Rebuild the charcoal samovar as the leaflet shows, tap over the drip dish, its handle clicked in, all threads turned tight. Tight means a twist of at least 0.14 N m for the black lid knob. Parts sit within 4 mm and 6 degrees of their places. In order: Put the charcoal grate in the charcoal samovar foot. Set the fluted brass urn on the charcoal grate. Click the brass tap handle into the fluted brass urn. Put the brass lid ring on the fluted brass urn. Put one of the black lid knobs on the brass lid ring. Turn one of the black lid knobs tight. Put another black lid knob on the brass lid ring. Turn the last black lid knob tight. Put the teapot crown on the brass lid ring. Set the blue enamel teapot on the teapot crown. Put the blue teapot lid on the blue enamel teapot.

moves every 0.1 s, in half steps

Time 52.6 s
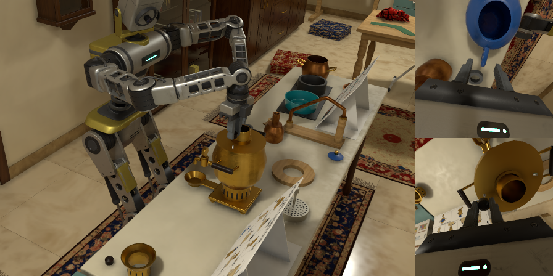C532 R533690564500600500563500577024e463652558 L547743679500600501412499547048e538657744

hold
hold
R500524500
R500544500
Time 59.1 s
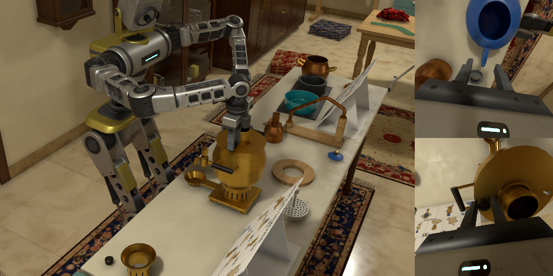C532 R533700564500600500544500590031e462658557 L547743679500600501412499547048e538657744

R500500500500500500469
hold
hold
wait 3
R500500500500546500500
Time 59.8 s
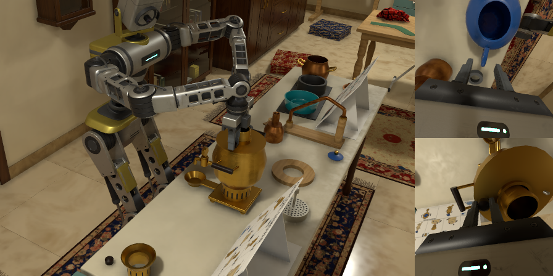C532 R533700564500600500544500590024e462658556 L547743679500600501412499547048e538657744

R500500500500594500500
R500500500500612500500
R500500500500612500500
R500500500500614500500
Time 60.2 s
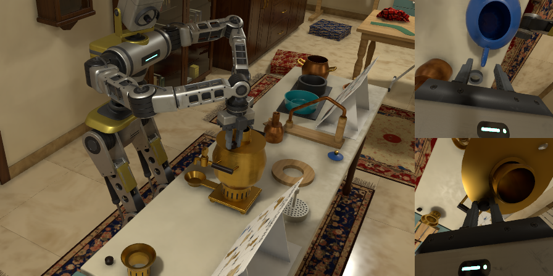C532 R533700564500600500593500536024e462658557 L547743679500600501412499547048e538657744

R500500500500614500500
R500500500500612500500
R500500500500612500500
R500500500500614500500
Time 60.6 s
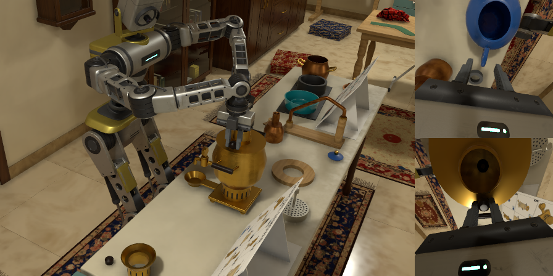C532 R533700564500600500593500464024e462658557 L547743679500600501412499547048e538657744

R500500500500614500500
R500500500500614500500
R500500500500612500500
R500500500500612500500
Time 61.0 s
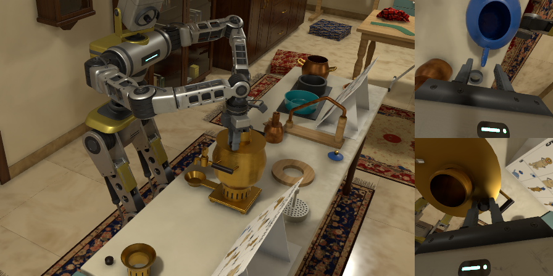C532 R533700564500600500526500403024e462659557 L547743679500600501412499547048e538657744

R500500500500614500500
R500500500500614500500
R500500500500614500500
R500500498500614500500
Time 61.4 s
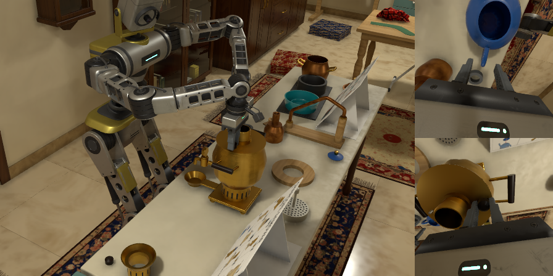C532 R533700564500600500445500416024e462659557 L547743679500600501412499547048e538657744

R500500498500612500500
R500500500500612500500
R500500500500614500500
R500500500500614500500
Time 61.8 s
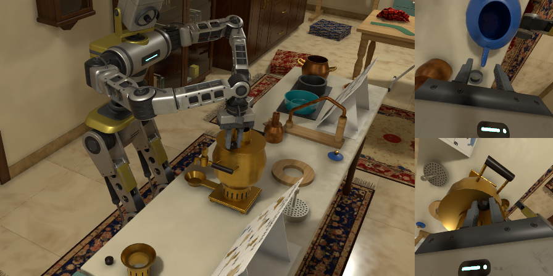C532 R533700564500600500401500484024e462660557 L547743679500600501412499547048e538657744

R500500500500614500500
R500500500500612500500
R500500500500606500510
R500500500500568500507
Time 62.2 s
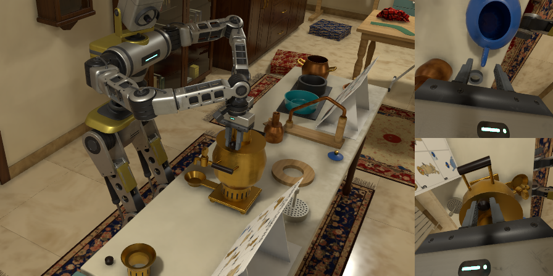C532 R533700564500600500421500561034e462660557 L547743679500600501412499547048e538657744

R500500500500518500500
R500500500500456500500
R500500500500410500500
R500498500500390500500
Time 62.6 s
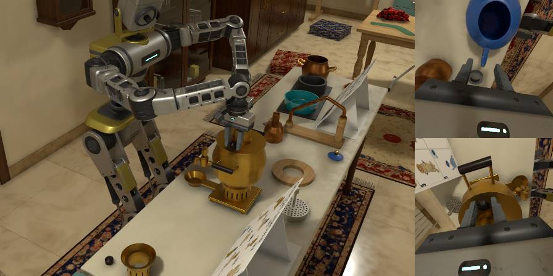C532 R533700564500600500409500542031e462660557 L547743679500600501412499547048e538657744

R500498500500388500500
R500500500500388500500
R500502500500386500500
R500500500500386500500
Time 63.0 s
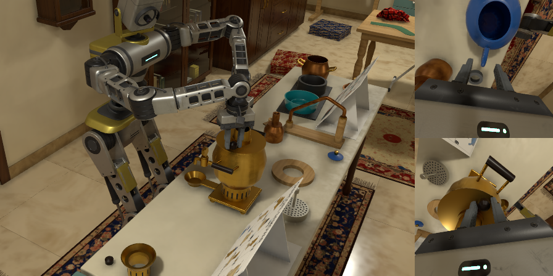C532 R533700564500600500408500461031e462659557 L547743679500600501412499547048e538657744

R500500500500388500500
R500500500500388500500
R500500500500386500500
R500500500500386500500
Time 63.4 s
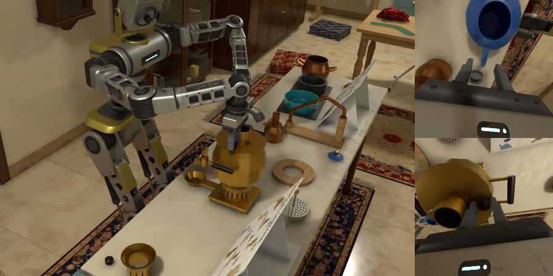C532 R533700564500600500467500406031e462659557 L547743679500600501412499547048e538657744

R500500500500386500500
R500500500500388500500
R500500500500388500500
R500500500500386500500
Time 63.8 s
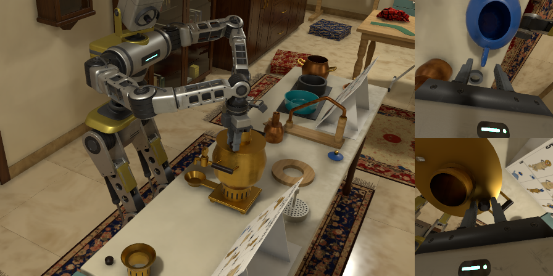C532 R533700564500600500548500412031e462659557 L547743679500600501412499547048e538657744

R500500500500386500500
R500500500500388500500
R500500500500388500500
R500500500500386500500
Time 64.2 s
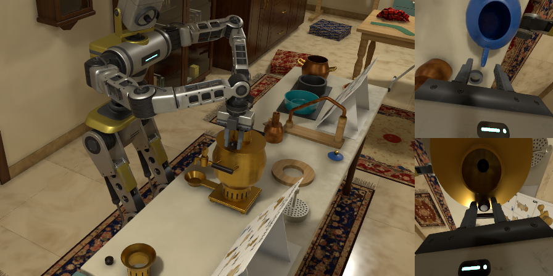C532 R533700564500600500597500477031e462658557 L547743679500600501412499547048e538657744

R500500500500386500500
R500500500500388500500
R500500500500388500500
R500500500500386500500
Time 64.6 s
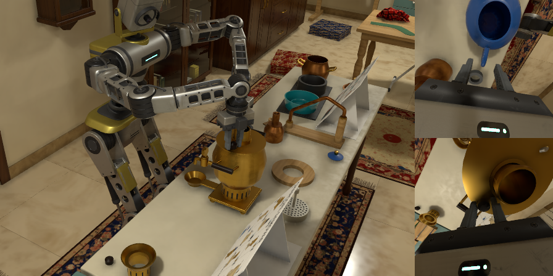C532 R533700564500600500582500557031e462658556 L547743679500600501412499547048e538657744

R500500500500394500500
R500500500500434500500
R500498500500476500500
hold
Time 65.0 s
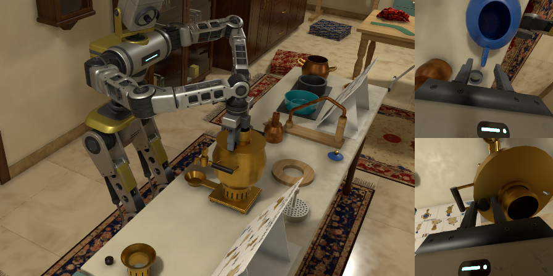C532 R533700564500600500544500590031e462658556 L547743679500600501412499547048e538657744

R500500500500500502469
hold
R500500500500500500500
hold
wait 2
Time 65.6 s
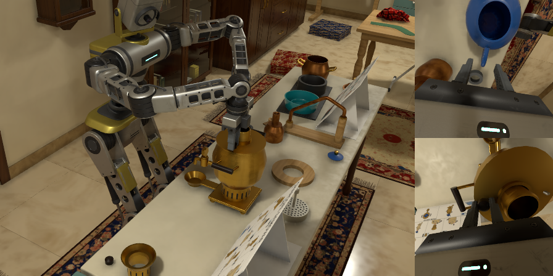C532 R533700564500600500544500590025e462658556 L547743679500600501412499547048e538657744

R500500500500546500500
R500500500500594500500
R500500500500612500500
R500500500500612500500
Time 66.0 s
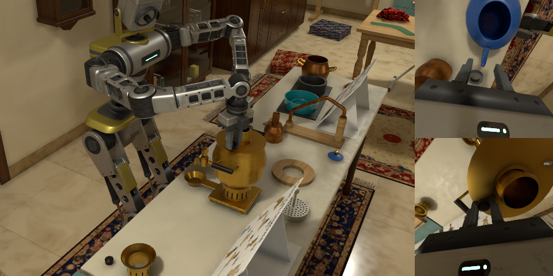C532 R533700564500600500584500554025e462658557 L547743679500600501412499547048e538657744

R500500500500612500500
R500500500500614500500
R500500500500614500500
R500500500500614500500
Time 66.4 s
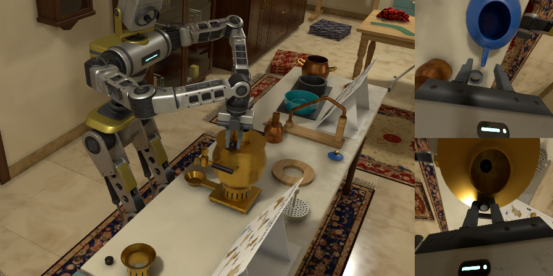C532 R533700564500600500597500474025e462659557 L547743679500600501412499547048e538657744

R500500500500614500500
R500500500500612500500
R500500500500612500500
R500500500500614500500
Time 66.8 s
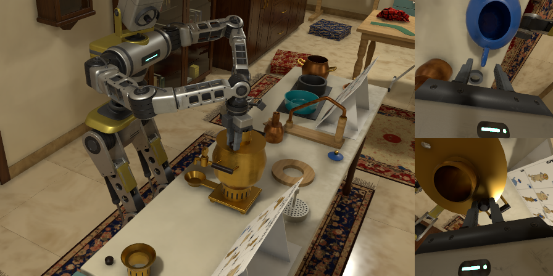C532 R533700564500600500546500411025e462659557 L547743679500600501412499547048e538657744

R500500500500614500500
R500500500500612500500
R500500502500612500500
R500500502500614500500
